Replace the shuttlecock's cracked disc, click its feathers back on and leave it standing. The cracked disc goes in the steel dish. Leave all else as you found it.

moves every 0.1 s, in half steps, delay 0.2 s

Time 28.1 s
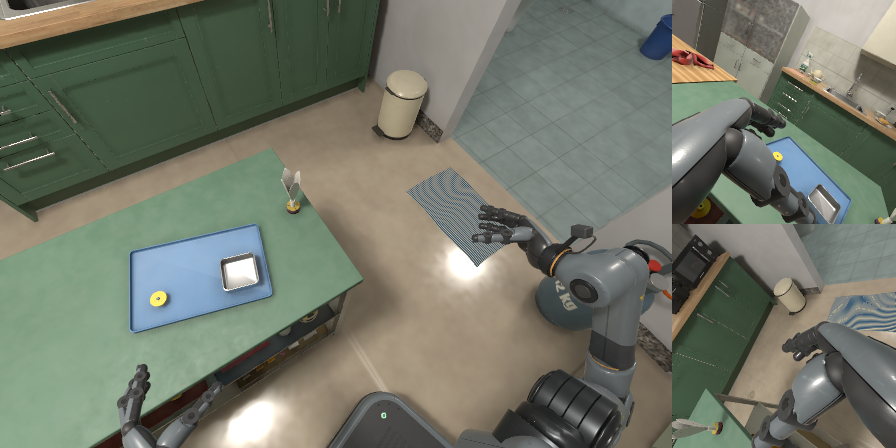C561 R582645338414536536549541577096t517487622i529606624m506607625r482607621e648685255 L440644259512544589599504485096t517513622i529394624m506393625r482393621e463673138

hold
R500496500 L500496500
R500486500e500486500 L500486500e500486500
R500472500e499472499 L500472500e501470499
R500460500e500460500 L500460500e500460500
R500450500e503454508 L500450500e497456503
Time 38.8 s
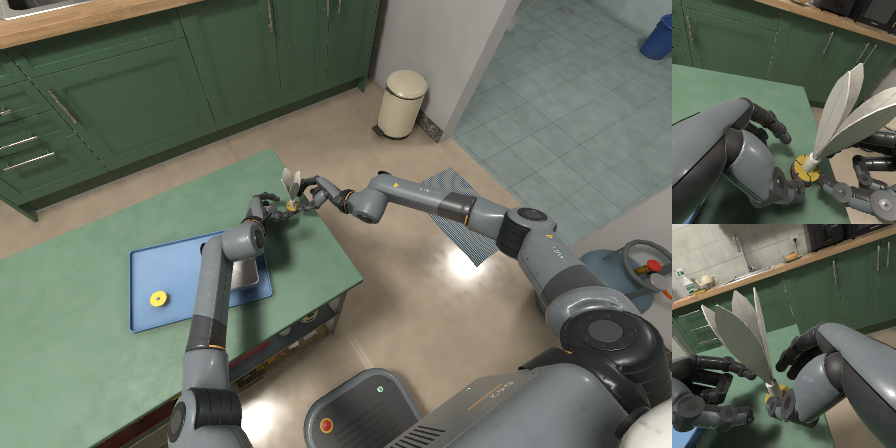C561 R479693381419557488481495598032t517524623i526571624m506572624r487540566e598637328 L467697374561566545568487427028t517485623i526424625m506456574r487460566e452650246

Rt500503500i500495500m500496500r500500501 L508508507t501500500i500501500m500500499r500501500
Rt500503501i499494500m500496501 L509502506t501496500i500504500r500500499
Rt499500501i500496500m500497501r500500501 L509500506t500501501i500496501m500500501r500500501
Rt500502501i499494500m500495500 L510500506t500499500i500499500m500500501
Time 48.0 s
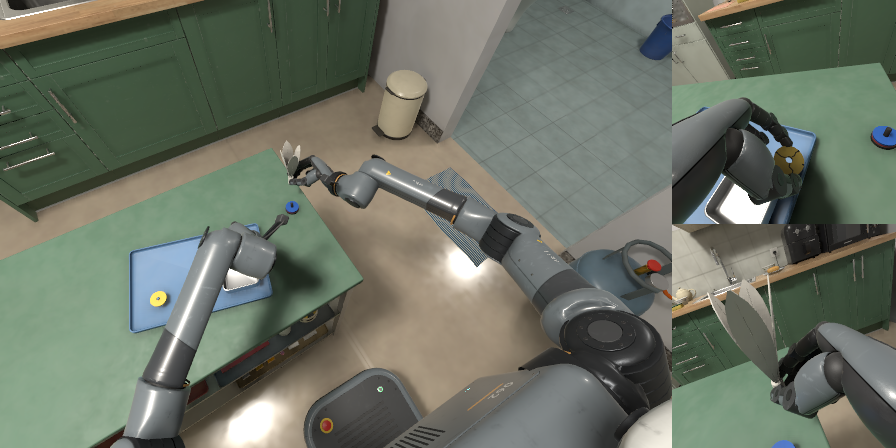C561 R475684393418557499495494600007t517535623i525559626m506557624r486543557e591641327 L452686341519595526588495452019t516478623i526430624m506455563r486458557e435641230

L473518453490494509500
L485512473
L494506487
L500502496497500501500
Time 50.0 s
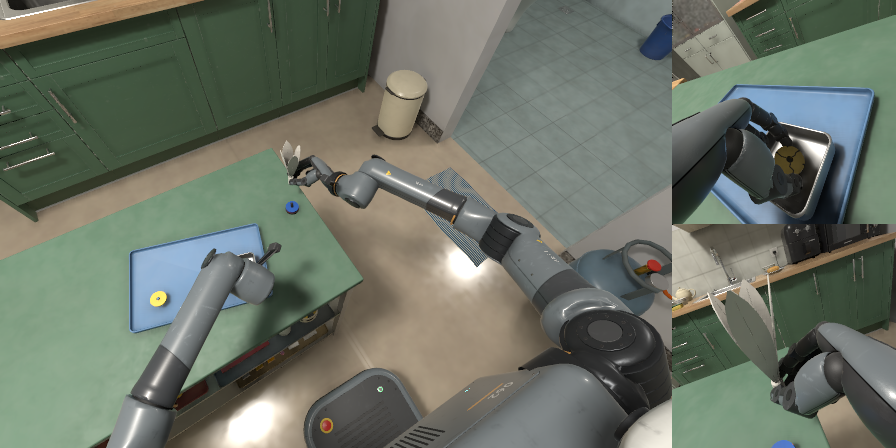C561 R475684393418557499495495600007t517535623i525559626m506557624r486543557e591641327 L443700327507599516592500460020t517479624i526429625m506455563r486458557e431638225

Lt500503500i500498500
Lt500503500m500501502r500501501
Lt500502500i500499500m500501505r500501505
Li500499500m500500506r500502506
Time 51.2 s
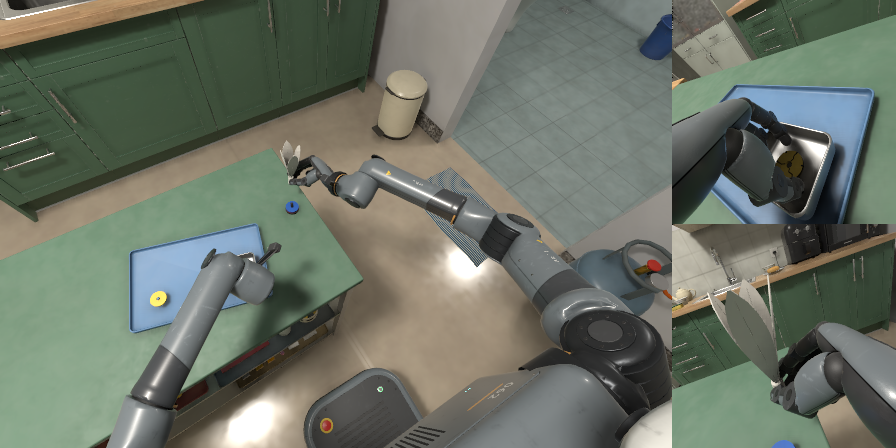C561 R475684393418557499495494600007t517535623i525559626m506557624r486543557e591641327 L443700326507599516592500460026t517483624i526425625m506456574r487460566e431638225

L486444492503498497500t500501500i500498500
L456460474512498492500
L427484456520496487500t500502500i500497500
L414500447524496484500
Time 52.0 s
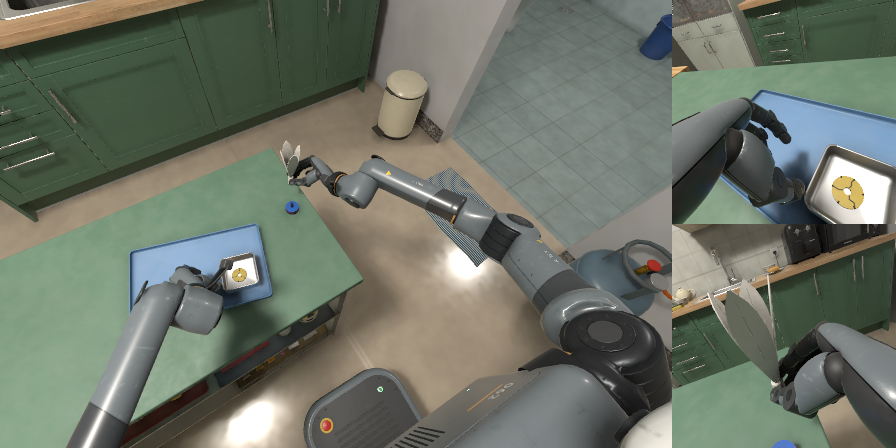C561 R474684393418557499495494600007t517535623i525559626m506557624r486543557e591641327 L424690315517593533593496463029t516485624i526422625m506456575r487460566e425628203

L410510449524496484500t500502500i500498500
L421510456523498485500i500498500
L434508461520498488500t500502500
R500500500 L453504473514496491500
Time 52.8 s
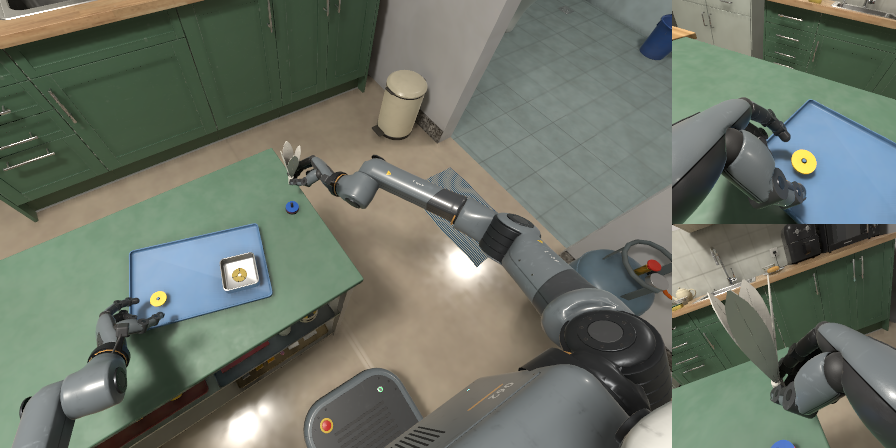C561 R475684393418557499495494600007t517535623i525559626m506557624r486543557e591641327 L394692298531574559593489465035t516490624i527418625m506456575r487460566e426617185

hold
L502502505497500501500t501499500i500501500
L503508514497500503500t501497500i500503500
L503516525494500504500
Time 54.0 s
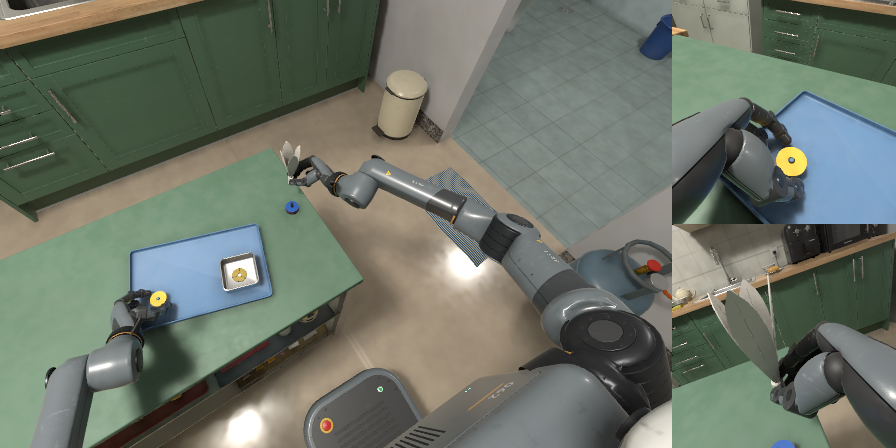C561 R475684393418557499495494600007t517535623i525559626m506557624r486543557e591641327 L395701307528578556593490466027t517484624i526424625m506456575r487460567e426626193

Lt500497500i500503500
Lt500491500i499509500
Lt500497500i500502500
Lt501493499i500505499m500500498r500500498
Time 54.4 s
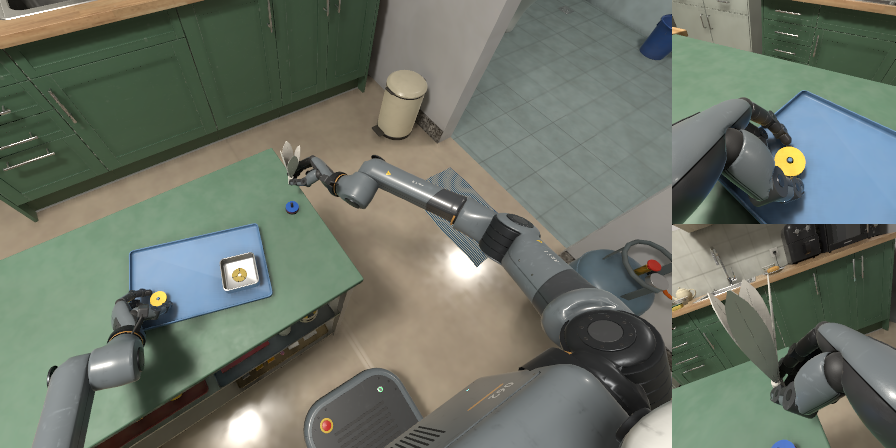C561 R475684393418557499495494600007t517535623i525559626m506557624r486543557e591641327 L395701307528578556593490466026t517483624i526425625m506456575r487460567e426626193

Lt501489498i499509498m500500497r500500497
Lt501487497i499512497
Lt501487498i499512498m500500497r500500497
Lm500500497r500500497
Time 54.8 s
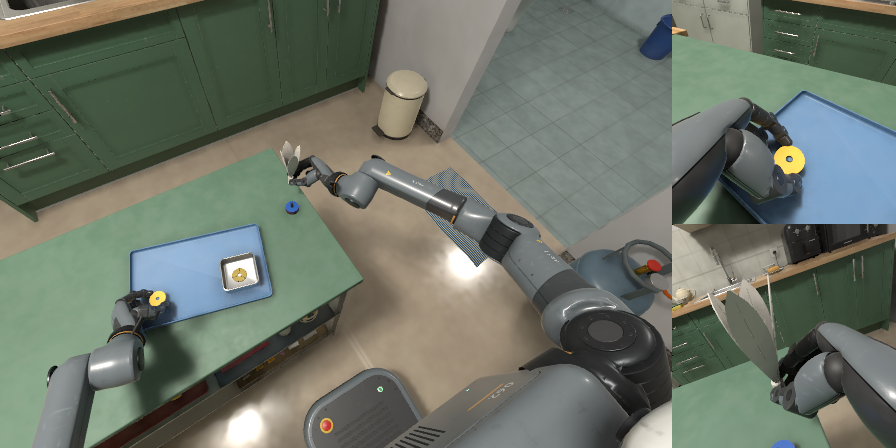C561 R475684393418557499495494600007t517535623i525559626m506557624r486543557e591641327 L395701307528578556593490466019t516478623i526429624m506456573r487460565e426626193

Lt502488498m500500497
Li499512497m500500497r500500497
Lm500500497r500500497
L500498500
L500490500m500500497r500499497
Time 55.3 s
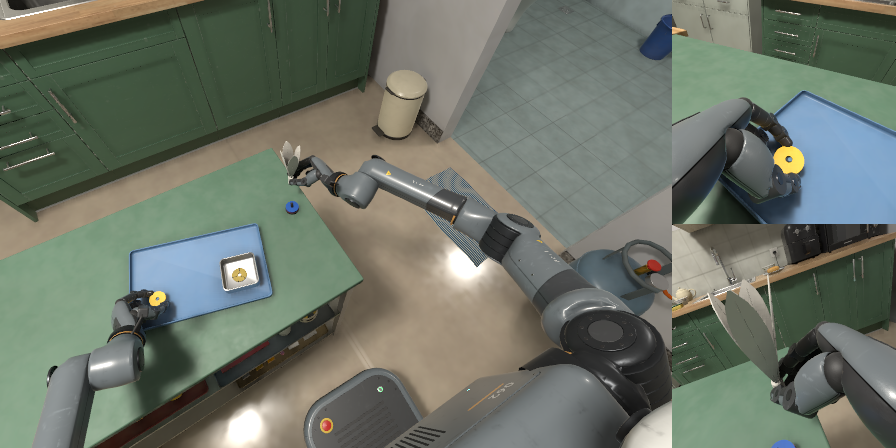C561 R475684393418557499495494600007t517535623i525559626m506557624r486543557e591641327 L395701307528578556593490466018t516477624i526429625m506456569r487460561e426626193

L500478500
L502458501
L509444506t503487497m500499498r500499499
L527446524500504500500
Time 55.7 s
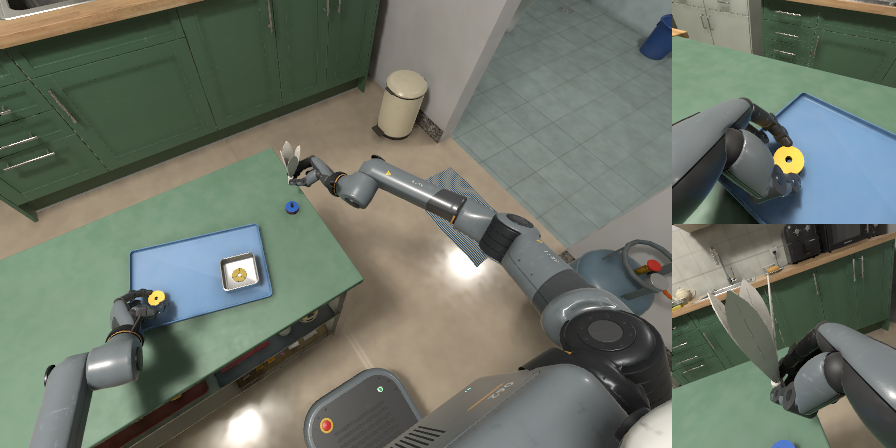C561 R475684393418557499495494600007t517535623i525559626m506557624r486543557e591641327 L395698307528578556594490466018t515477624i526429625m506456566r487459558e426625192

L548460543500508500500
R502500501 L563480559500512500500
L570494568500514500500
L573502570500514500500
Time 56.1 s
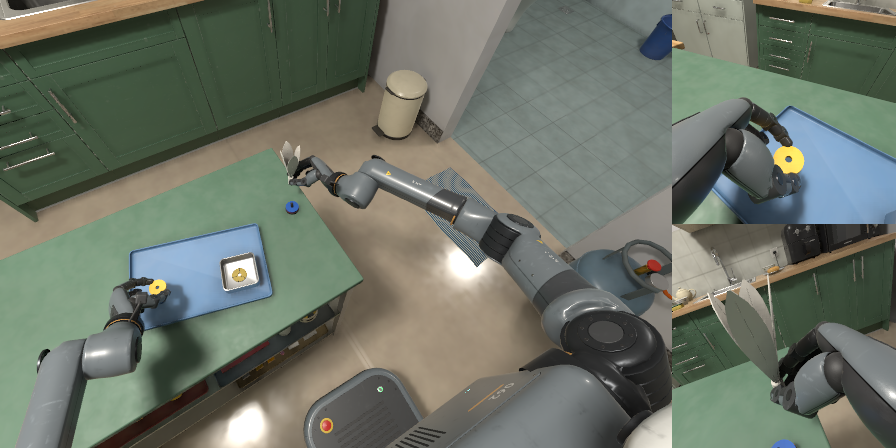C561 R475684393418557499495494600007t517535623i525559626m506557624r486543557e591641327 L401688312530578555593491463018t516477623i526429625m506455564r487458557e424621193

L574502568500512500500
L571502565500512500500
L571502565500512500500
L572502567500512500500
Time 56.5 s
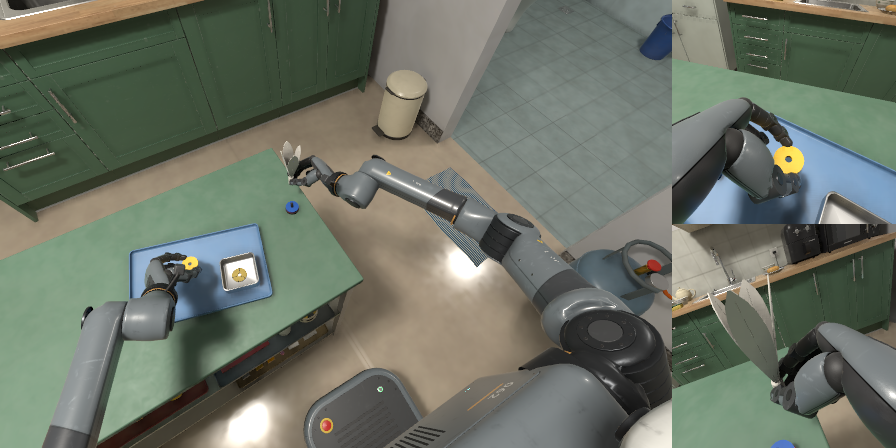C561 R475684393418557499495494600007t517535623i525559626m506557624r486543557e591641327 L417687327535578552588490454018t516477623i526429625m506455564r487458557e425628204

L574500568500512500500
L574500568500514500500
R500500500 L573500570500514500500
L572500569500512500500
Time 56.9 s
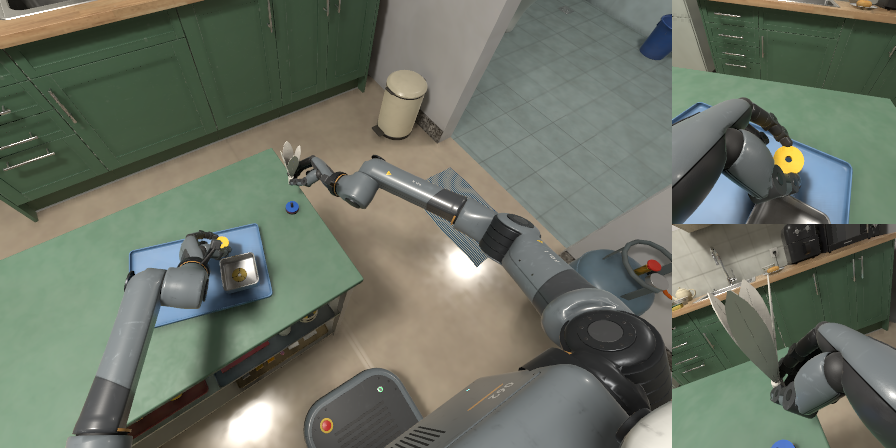C561 R475684393418557499495494600007t517535623i525559626m506557624r486543557e591641327 L433688342540578548583490446018t516477623i526429625m506455564r487458557e428634218

L572502567500512500500
L572502567500512500500
L574502568500512500500
L569502566502510501500
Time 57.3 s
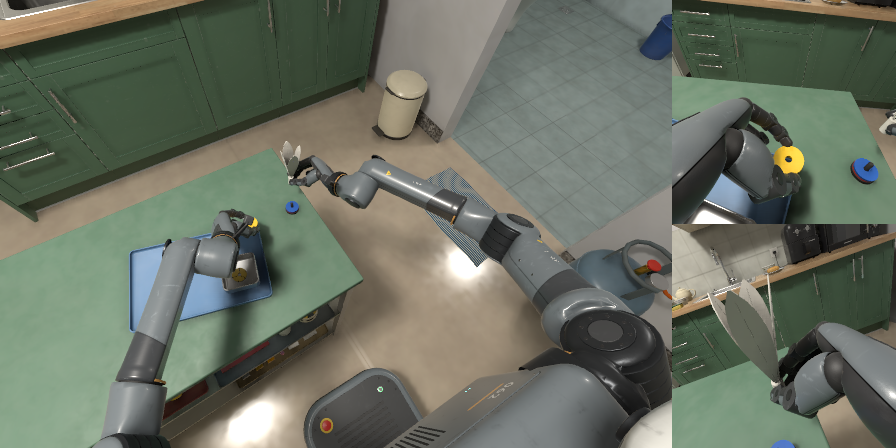C561 R475684393418557499495494600007t517535623i525559626m506557624r486543557e591641327 L449688358545578543577490438018t516477623i526429625m506455564r487458557e433637234

L564508560502510501500
L554518549500508500500e547508551
L543524538500506500500
L528522526
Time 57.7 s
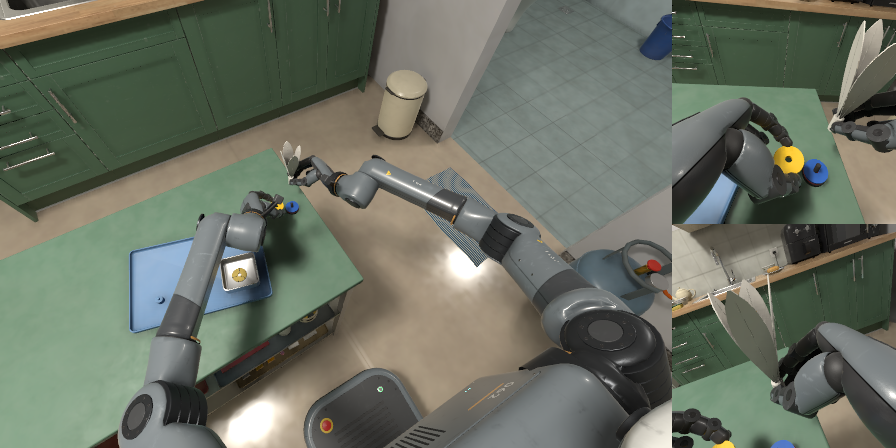C561 R475684393418557499495494600007t517535623i525559626m506557624r486543557e591641327 L465690372549578539571490431018t516477623i526429625m506455564r487458557e442637249

L518516516
L508508507
hold
hold
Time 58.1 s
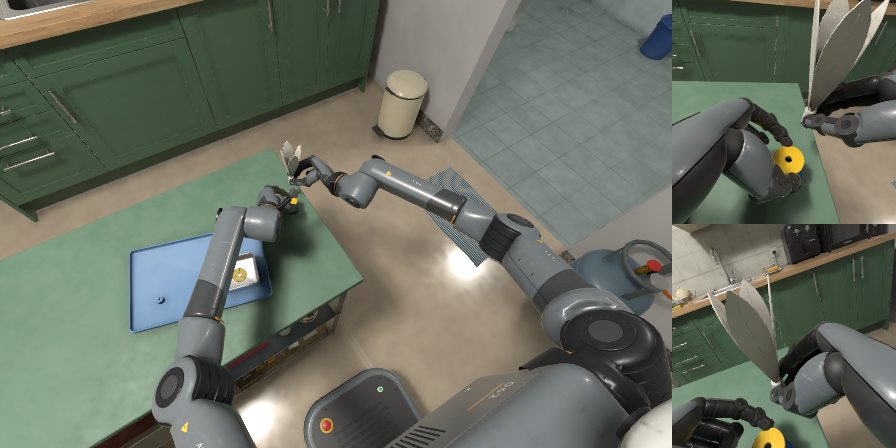C561 R475684393418557499495494600007t517535623i525559626m506557624r486543557e591641327 L472694378550578537569490429018t516477623i526429625m506455564r487458557e450638256

hold
L500506500499502502500
L502512501497502503500
L502514501497500503500t504488498r500499499
L500512500
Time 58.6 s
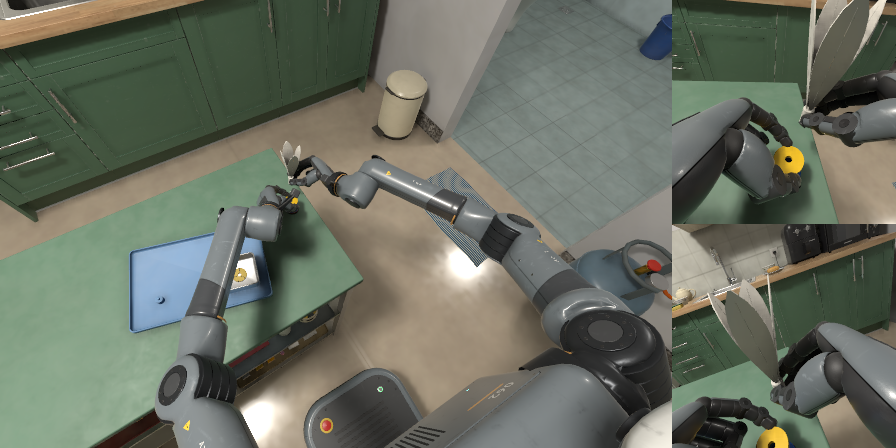C561 R475684393418557499495494600007t517535623i525559626m506557624r486543557e591641327 L472695379550579537569490428018t516477623i526429625m506455564r487458557e450638257

L502514501
L500518500
L499518497
L500516500
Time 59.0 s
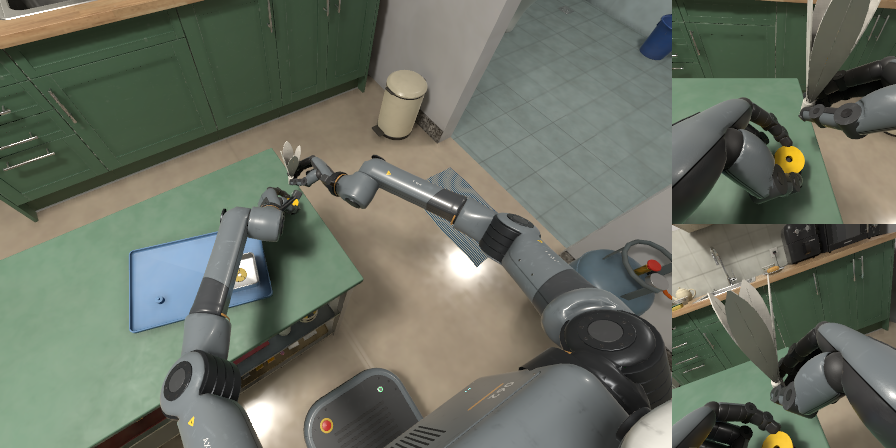C561 R475684393418557499495494600007t517535623i525559626m506557624r486543557e591641327 L472698379549580536569490429019t517478624i526429625m506455564r486457556e452639258

L500510500
hold
hold
Lt500494499i499506499
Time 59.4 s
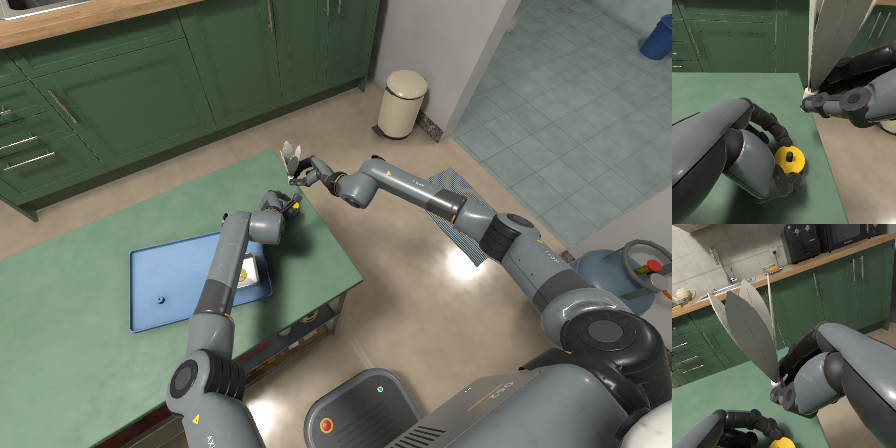C561 R475684393418557499495494600007t517535623i525559626m506557624r486543557e591641327 L472701379549580536569490429019t517478624i526429625m506455564r486457556e453640258

Lt499500500i500501500
Lt500501500i500499500
Lt500502500i500498500
Lt501502500i500498500
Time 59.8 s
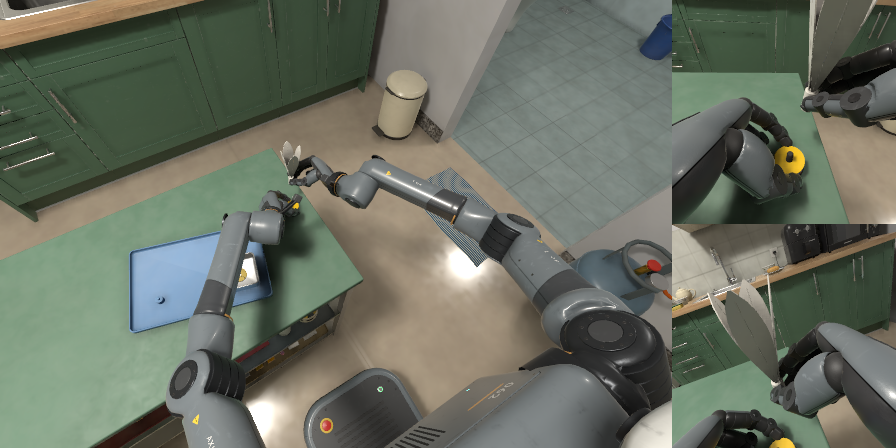C561 R475684393418557499495494600007t517535623i525559626m506557624r486543557e591641327 L472701379549580536569490429020t517479624i526429625m506455564r486457556e453640258

Lt500503500i500497500
Lt500504500i500497500
Rt505529487i498478491m500488494 Lm500501504r500502504
Lm500500506r500503506
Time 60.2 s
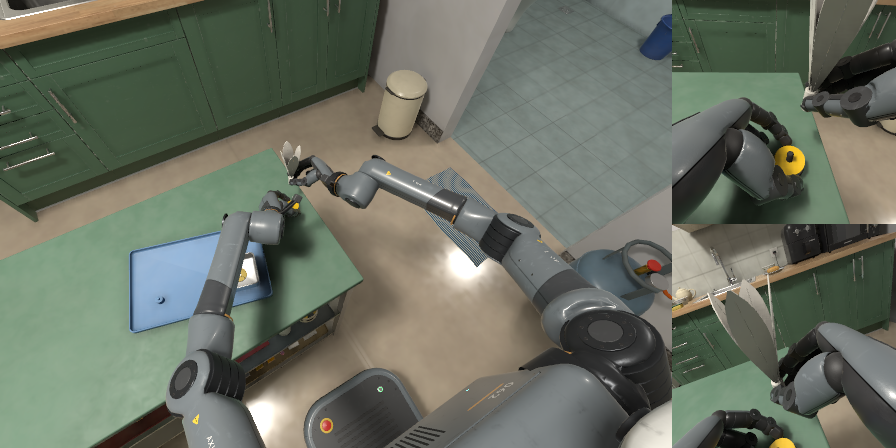C561 R475684393418557499495494600007t517535623i525559626m506557624r486543557e591641327 L472702379549580536569490429024t517481624i526426625m506455564r486457556e453640258

Li500499500m500500506r500502507
R500500496 L498496499t500502500i500498500m500500506r500501506
R500502489 L493490495m500501505r500500505
R500504474501500498500 L484480487t500503500i500496500m500501504
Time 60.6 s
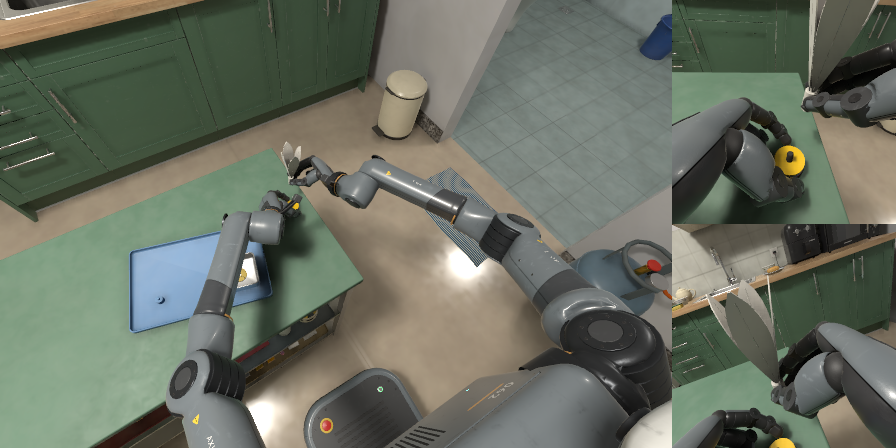C561 R475684393418557499495494600007t516535623i525559626m506557625r486543557e591641327 L472701379549580536569490429027t517484624i526424625m506455570r487460562e453640258

R501506460501500496500 L469472479t500503500i500497500
R502508451502500494500 L461468474t500504500i500496500m500500501r500500501
R502512451 L456472470i500498500m500500501
R500514461501500496500 L462478472i500498500
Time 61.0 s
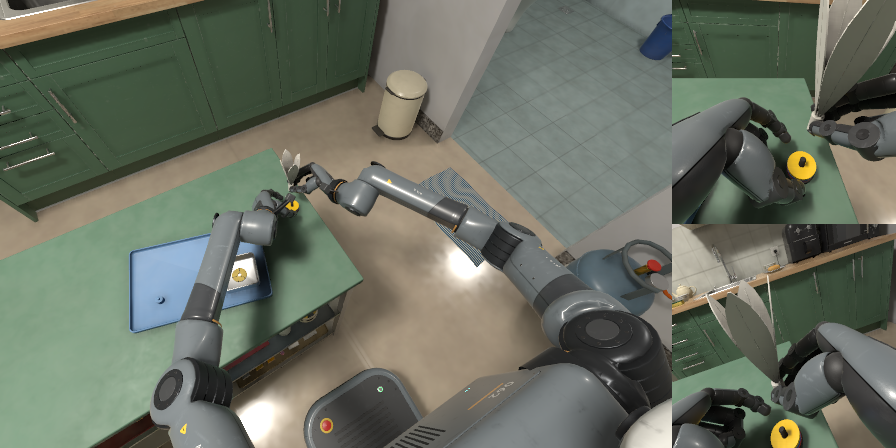C561 R475686386419559500495494600007t516535623i525559626m506557625r486543557e593645324 L467697376548580536569490429032t517487624i527420625m506456574r487460566e449639255

R499516480 L473486481
R500512496 L486494492
R504508501
L502500501
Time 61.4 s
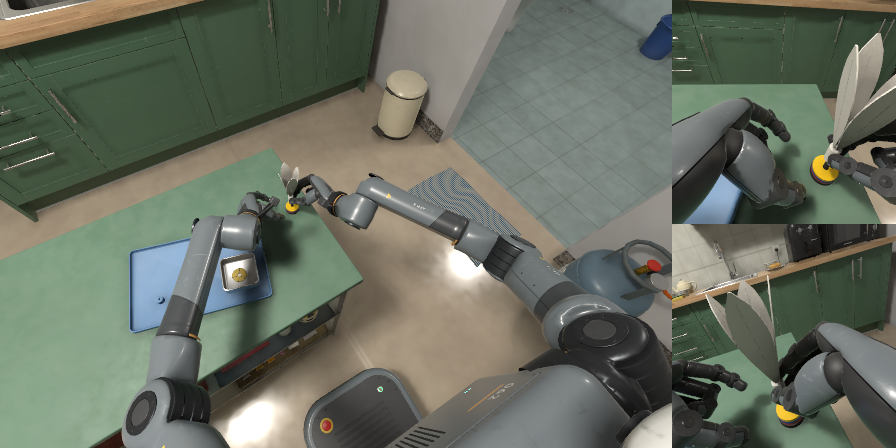C561 R475689380420560500495493600007t516535623i525559626m506557625r486543557e596650320 L460692370549580536569490429035t517489624i527418625m506456575r487460567e442637249

hold
hold
hold
R497504501496500499500t507529487i498478490 L498500499
R497508501494500498500
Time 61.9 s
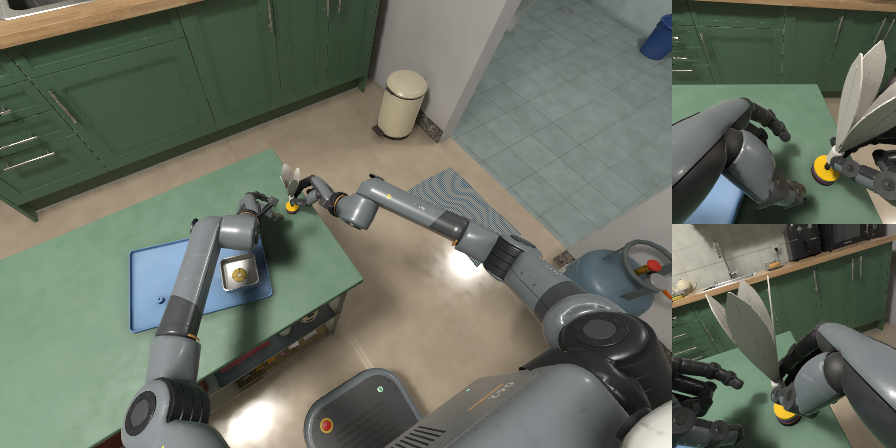C561 R476689380420560500495493600007t516535623i525559626m506557625r486543557e596650320 L460692371549580536569490429035t517489624i527418625m506456575r487460567e442637248

R500512500
R500514500
R500514500
R500514500
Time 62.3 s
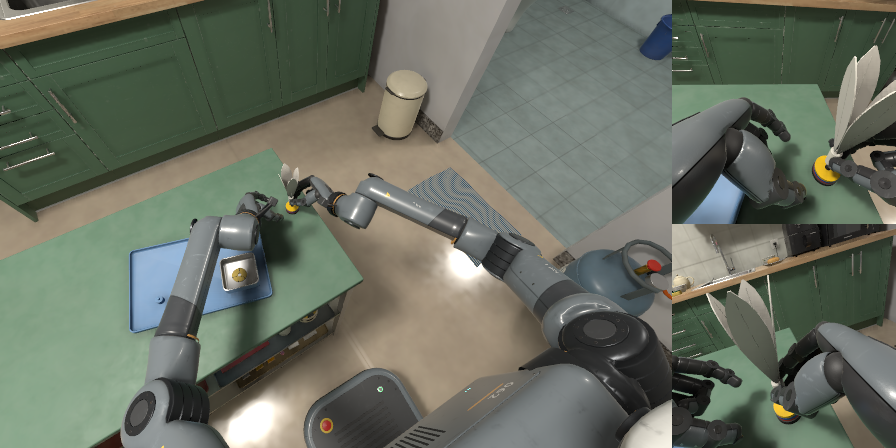C561 R475691380421561499495496600007t517535623i525559626m506557625r486543557e595649320 L460693371549580536569490429035t517489624i527418625m506456575r487460567e442637248

R501522498
R498520499
R498520499
R501526498
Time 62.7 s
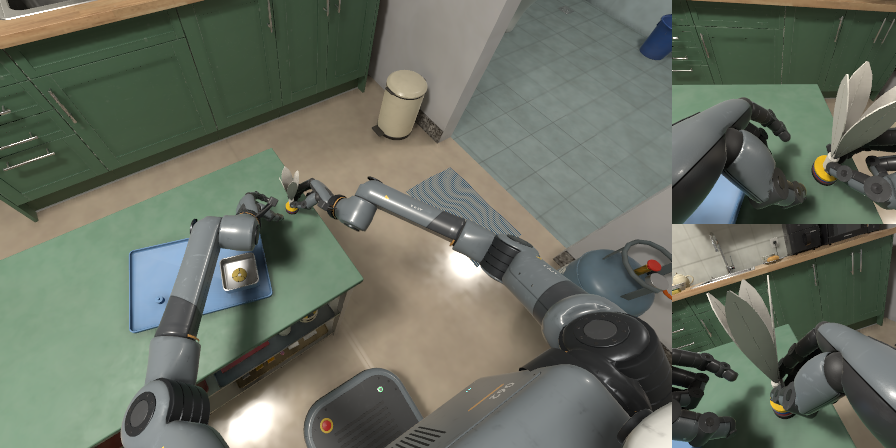C561 R475695380421561499495496600007t517535623i525559626m506557625r486543557e594650320 L460693370549580536569490429035t517489624i527418625m506456575r487460567e442637248

R500532500
R498536499
R498534499t503530486i498480492m500486492
hold
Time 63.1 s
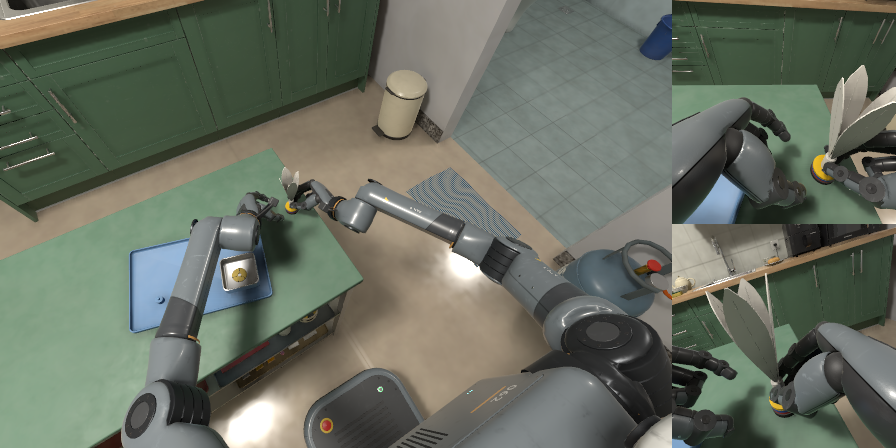C561 R475695380420560499495495600007t518535623i525559626m506557625r486543557e593651319 L460692370549580536569490429035t517489624i527418625m506456575r487460567e442637248

R498526499
R500516500
R500506500
R500494500
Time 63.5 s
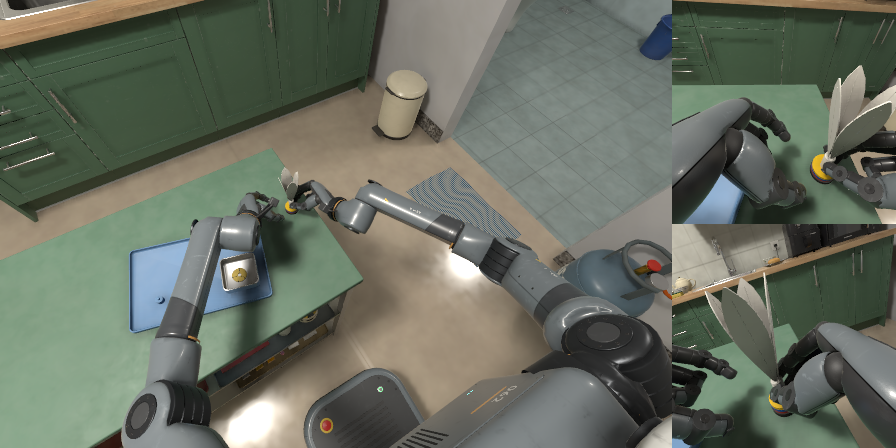C561 R475695380420560499495494600007t518536623i525560626m506557625r486543557e593651319 L460692370549580536569490429035t517489624i527418625m506456575r487460567e442637248

R500486500
R500482500 L500498500
R502484501 L503498499
hold
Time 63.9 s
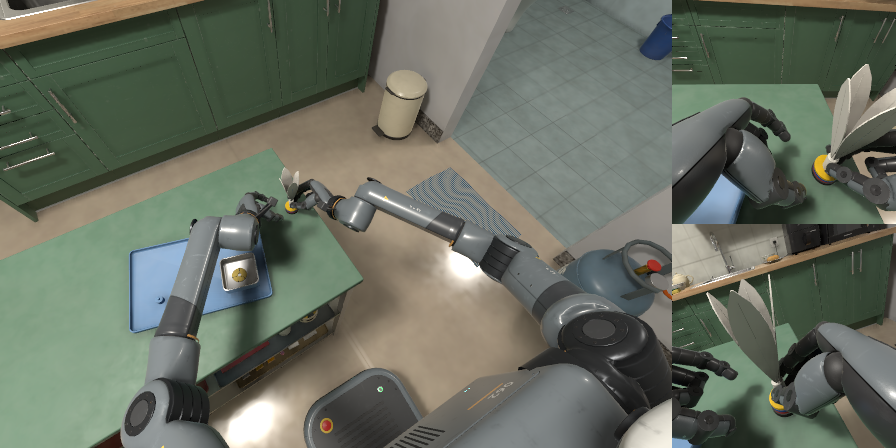C561 R475694380421561499495496600006t516536623i525560626m506557625r486543557e594650320 L460693370549580536569490429035t517489624i527418625m506456575r487460567e441637248

hold
hold
L500500500
hold
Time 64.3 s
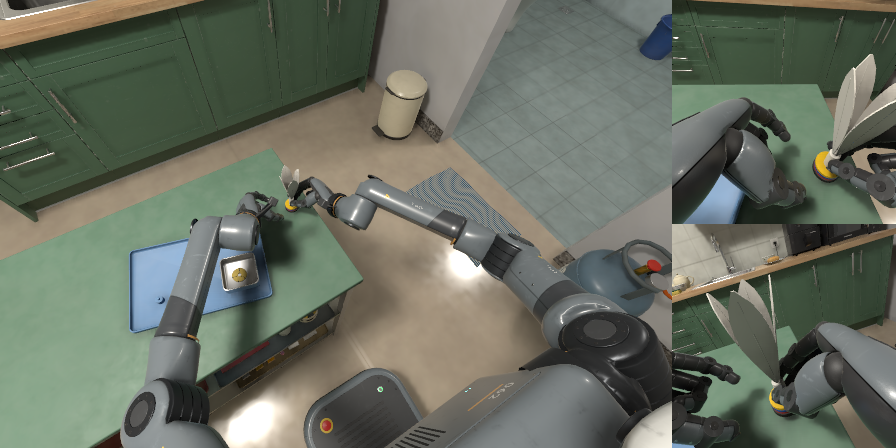C561 R475692380421561499495496600006t516536623i525560626m506558625r486543557e595649320 L460692370549580536569490429035t517489624i527418625m506456575r487460567e442637248

R501502498t507529487
R500506500
R500510500
R500510500499500497500
R500508500t504518493i499487495m500491495
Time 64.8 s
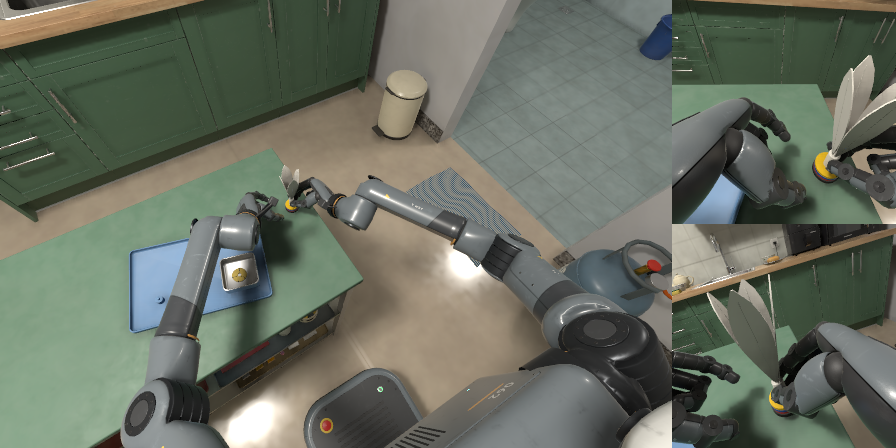C561 R476693380421561499495496600006t516536623i525560626m506557625r486543557e595650320 L460692370549580536569490429035t517489624i527418625m506456575r487460567e442637248

R496504499t501503499i500498499m500498499 L498500499
Rt500499500i500501500m500501500
Rt500499500i500501500m500502500
Rt500499500i500502500m500503500
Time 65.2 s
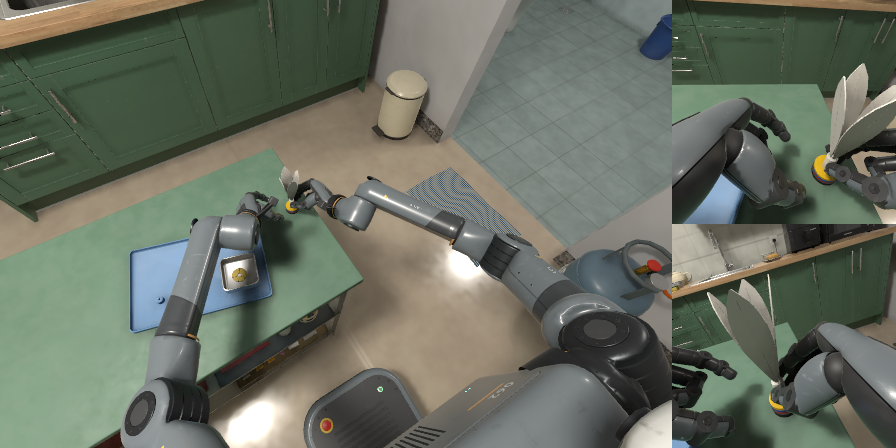C561 R475695380422562498495496600008t517535623i525560626m506557625r486543557e594650320 L460692371549580536569490429035t517489624i527418625m506456575r487460567e442637248

Rt500498500i500502500m500503500
Rt500493500i501508499m500507500r500499503
Rt500491500m500508500r500498506
Rt500494500i501505499r500497507
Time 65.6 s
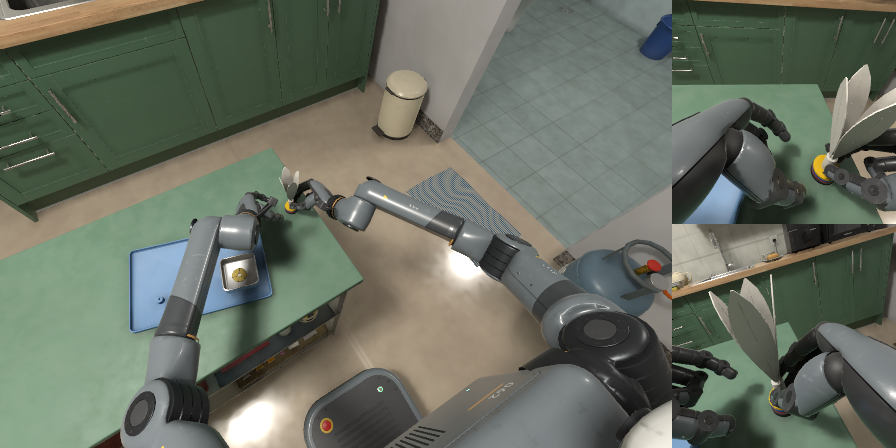C561 R475695380422562499495496600012t517533623i525563626m506560625r486543557e594650320 L460692370549580536569490429035t517489624i527418625m506456575r487460567e442637248

Rr500498506
Ri500499500r500499504
Rr500500503
hold
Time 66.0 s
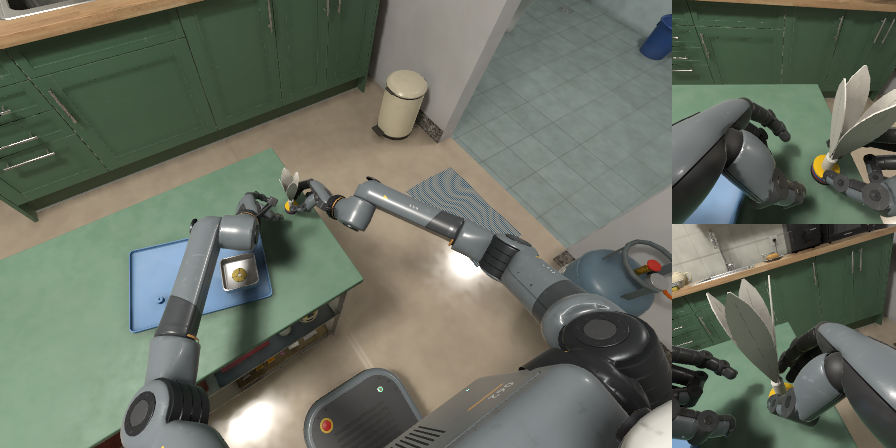C561 R475695380422562498495496600027t516525623i526569625m506568625r487540564e594650320 L460692370549580536569490429035t517489624i527418625m506456575r487460567e442637248

hold
R511496500t500499500i500501500m500501500 L497496497
R524492499t500497500i500503500m500503500 L491492494
R541484499t500496500i500504500m500505500 L485486490e493502486
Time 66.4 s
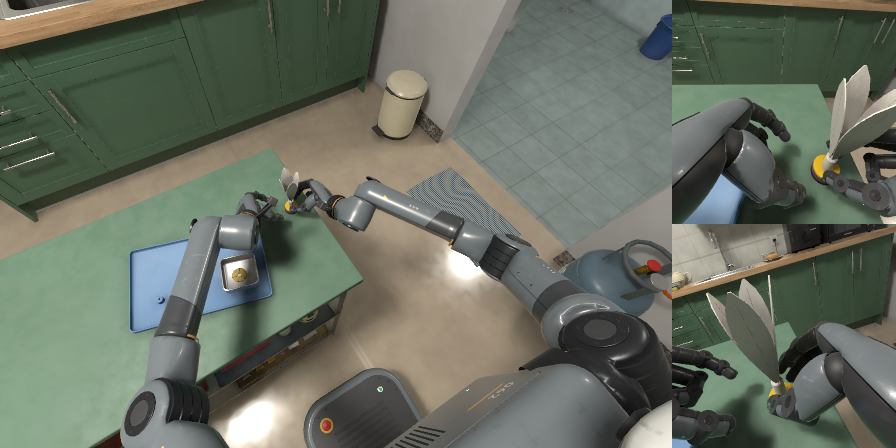C561 R475695380422562498495496600027t516525623i525568625m506568625r487540567e594650320 L460692370549580536569490429035t517489624i527418625m506456575r487460567e442637248

R556476501t500498500i500502500m500502500 L478480485
R571462500t500494500i501506500m500506500 L471474480
R578456499t500498500i500502500m500502500 L468468477
R574454499t500493500i501507500m500507500 L468472477
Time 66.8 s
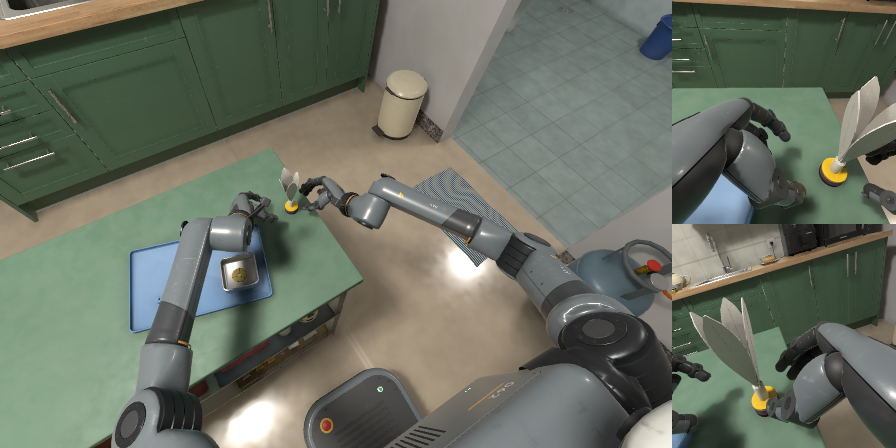C561 R485690380422562499495496600033t516522623i526572625m506572625r487540567e602648320 L456689368549580536569490429035t517489624i527418625m506456575r487460567e440637245

R563460499t500498500i500501500m500501500 L473478481
R543472500t501495501i500505500m500505500 L481484488
R525484501 L488490493
R511494500t500497500
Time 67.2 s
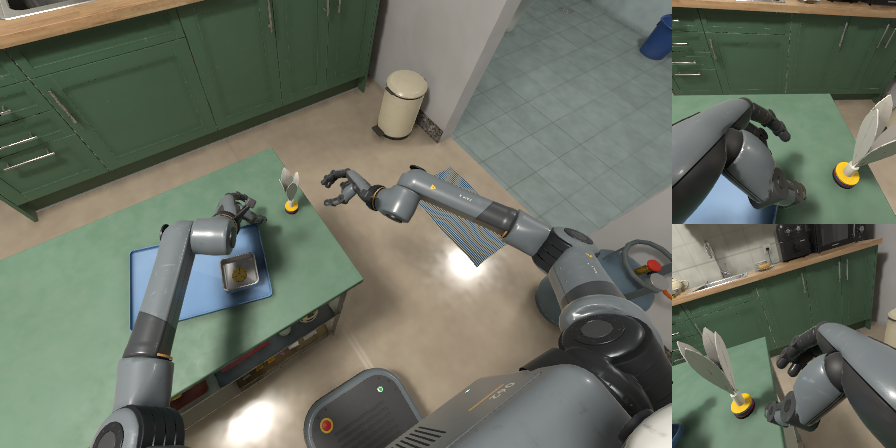C561 R501681380422562499495496600044t516517623i526577625m506577625r487540567e618640319 L450683363549580536569490429035t517489624i527418625m506456575r487460567e435635240

R503498499
hold
hold
hold
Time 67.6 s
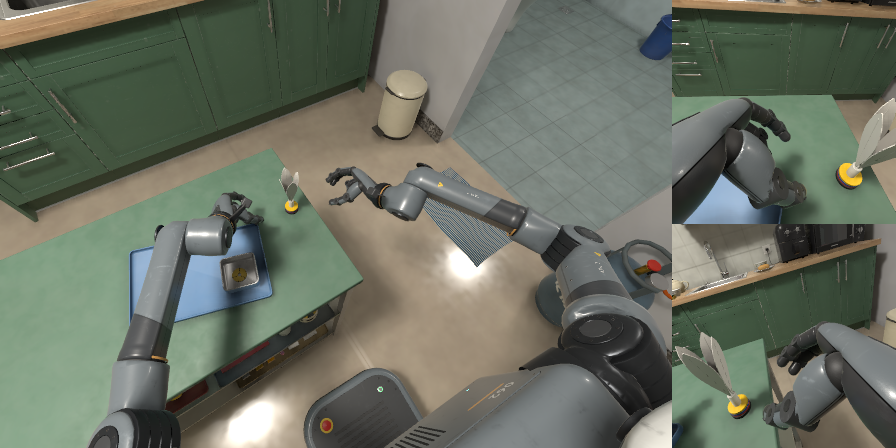C561 R503680380422562499495496600050t517514624i527580625m506580625r487540567e621638319 L448683363549580536569490429035t517489624i527418625m506456575r487460567e434634239

hold
hold
hold
R500500500
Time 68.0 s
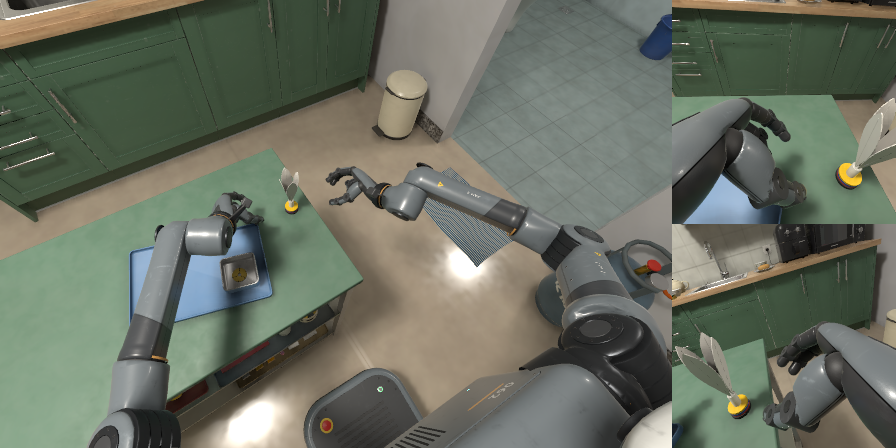C561 R503680380422562499495496600050t516513624i527580625m506580625r487540567e621638319 L449683363549580536569490429035t517489624i527418625m506456575r487460567e434634239

hold
hold
hold
hold
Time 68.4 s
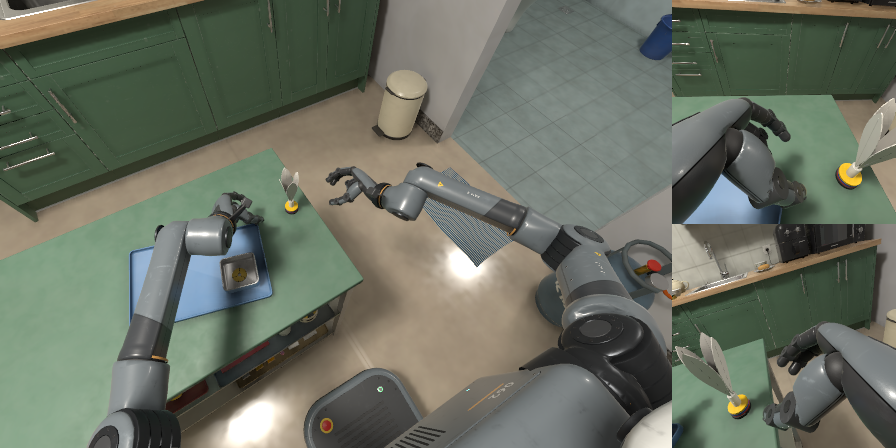C561 R503680380422562499495496600050t516513624i527580625m506580625r487540567e621638319 L449683363549580536569490429035t517489624i527418625m506456575r487460567e434634239

done
